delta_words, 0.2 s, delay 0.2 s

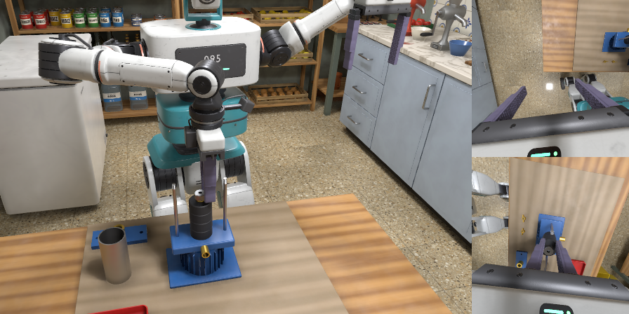R -51 503 709, 0 100 0, 23 0 -97, 28. L 348 284 980, 0 100 0, -93 0 -36, 128. Base. Camera 732, 1 50 86, 100 -2 0

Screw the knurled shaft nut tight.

R left 40 near 5 tipaway 0 L near 1 tipaway 0 B500500500
